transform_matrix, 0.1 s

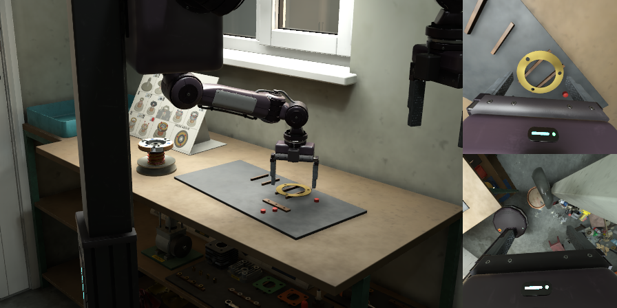R 343 -496 1227, 0 0 -100, 0 -100 0, 110. L 475 278 843, 0 0 -100, 86 -52 0, 110. Base. Camera -236 -1201 1466, 31 90 -31, 94 -33 0
right matrix: 1.000 0.000 -0.002 0.343 0.000 -1.000 0.002 -0.496 -0.002 -0.002 -1.000 1.227; gripper: 0.110
left matrix: 0.518 0.856 -0.002 0.475 0.856 -0.518 0.001 0.278 -0.001 -0.002 -1.000 0.843; gripper: 0.110
base: 0.000 0.000 0.000

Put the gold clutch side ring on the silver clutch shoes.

right matrix: 1.000 0.000 -0.001 0.343 0.000 -1.000 0.000 -0.495 -0.001 0.000 -1.000 1.227
left matrix: 0.517 0.856 -0.001 0.477 0.856 -0.517 0.001 0.278 0.000 -0.001 -1.000 0.829
